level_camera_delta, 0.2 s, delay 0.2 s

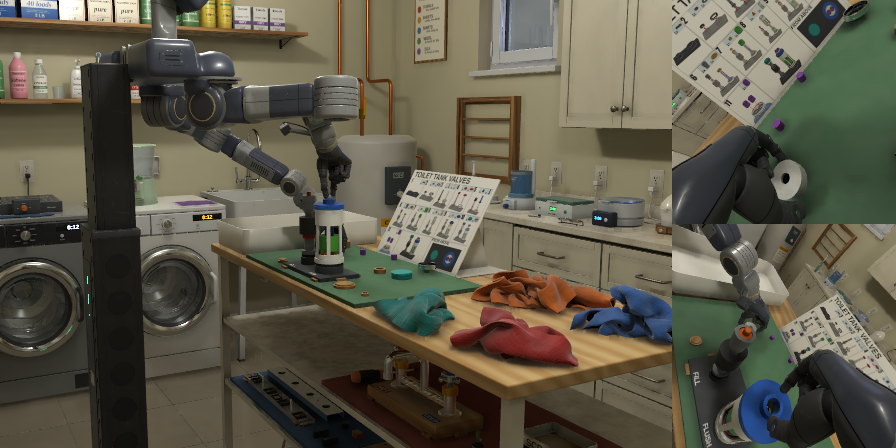R -18 211 1982, 0 100 0, 38 0 92, 20, tips 15 22 124, 15 70 125, 6 45 62, -10 42 56, -22 42 51. L -17 422 2284, 0 100 0, -99 0 -13, 37, tips 15 -11 125, 15 -83 126, 7 -44 74, -10 -40 65, -21 -39 59. Base. Camera 451, 0 15 99, 100 0 0

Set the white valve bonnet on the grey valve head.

R499488500500500500508t500495500i500507500m500499510r500498507l500498505 L500500500500500500499t500500500i500501499m499500500r500500500l500499501 B500500500
